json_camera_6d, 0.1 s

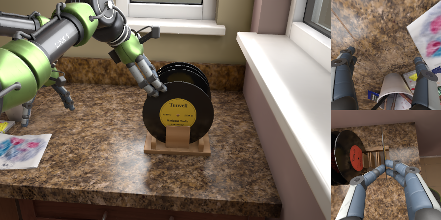R -17 -51 765, 56 77 32, -5 42 -91, 0, tips 0 -7 144, 12 5 146, -12 5 146. L -342 9 946, -2 90 43, -61 32 -72, 126, tips 0 75 145, 12 -74 147, -12 -74 147. Camera 454, 2 -90 -43
{"right": {"position": [-0.017, -0.051, 0.765], "rotation": [0.829, -0.487, -0.274, -0.053, 0.420, -0.906], "gripper": 0.000, "thumb": [0.000, -0.007, 0.144], "index": [0.012, 0.005, 0.146], "middle": [-0.012, 0.005, 0.146]}, "left": {"position": [-0.342, 0.009, 0.946], "rotation": [0.792, 0.277, -0.545, -0.611, 0.325, -0.722], "gripper": 0.126, "thumb": [0.000, 0.075, 0.145], "index": [0.012, -0.074, 0.147], "middle": [-0.012, -0.074, 0.147]}}

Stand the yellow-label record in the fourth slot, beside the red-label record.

{"right": {"position": [-0.023, -0.076, 0.756], "rotation": [0.831, -0.486, -0.270, -0.103, 0.343, -0.934], "gripper": 0.001, "thumb": [0.000, 0.014, 0.131], "index": [0.012, -0.013, 0.136], "middle": [-0.012, -0.012, 0.137]}, "left": {"position": [-0.342, 0.009, 0.946], "rotation": [0.792, 0.277, -0.544, -0.611, 0.326, -0.722], "gripper": 0.126, "thumb": [0.000, 0.075, 0.145], "index": [0.012, -0.074, 0.147], "middle": [-0.012, -0.074, 0.147]}}
